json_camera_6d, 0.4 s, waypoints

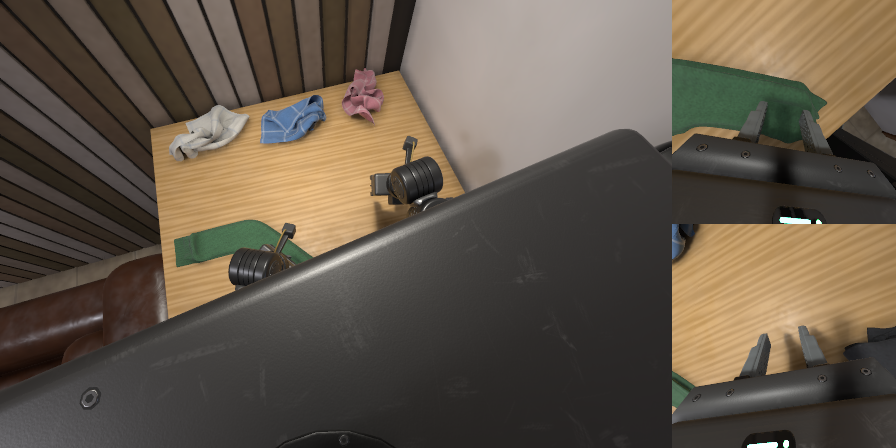R 124 -95 751, -12 -7 99, 99 -5 11, 40. L -102 105 738, 21 11 97, 79 57 -23, 46. Base. Head -24 68. Camera 1572, 0 -38 -93
{"right": {"position": [0.124, -0.095, 0.751], "rotation": [-0.040, -0.996, -0.076, 0.992, -0.048, 0.113], "gripper": 0.040}, "left": {"position": [-0.102, 0.105, 0.738], "rotation": [0.579, -0.814, -0.032, 0.788, 0.570, -0.233], "gripper": 0.046}, "base": [0.000, 0.000, 0.000], "head": [-0.418, 1.185]}

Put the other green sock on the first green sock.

{"right": {"position": [0.125, -0.096, 0.751], "rotation": [-0.046, -0.996, -0.083, 0.993, -0.055, 0.107], "gripper": 0.040}, "left": {"position": [-0.100, 0.106, 0.745], "rotation": [0.577, -0.816, -0.034, 0.790, 0.568, -0.232], "gripper": 0.046}, "base": [0.000, 0.000, 0.001], "head": [-0.418, 1.185]}
